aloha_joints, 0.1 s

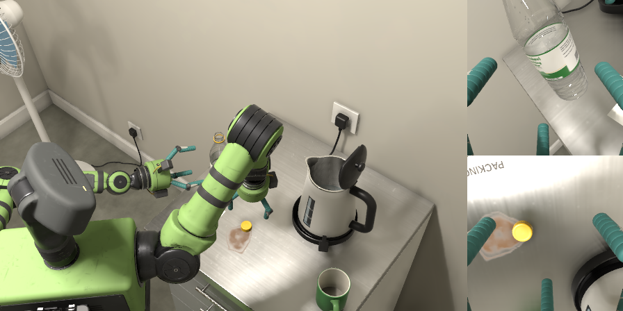R joints -22 146 -27 127 -39 13 -72, 359 -391 75, 18 4 -98, 92 -35 16, 102. L joints 74 6 -107 83 131 13 128, 490 -251 94, 30 -93 -21, -95 -31 0, 102. Torso joints 744. Camera -537 -324 1340, 65 -2 -76, -8 -100 -4
[1.299, 0.098, -1.866, 1.454, 2.278, 0.219, 2.241, 1.00, -0.390, 2.554, -0.464, 2.213, -0.687, 0.224, -1.250, 1.00, 0.744]

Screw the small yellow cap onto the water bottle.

[1.299, 0.098, -1.866, 1.453, 2.278, 0.218, 2.241, 1.00, -0.394, 2.576, -0.370, 2.229, -0.838, 0.433, -1.100, 1.00, 0.744]
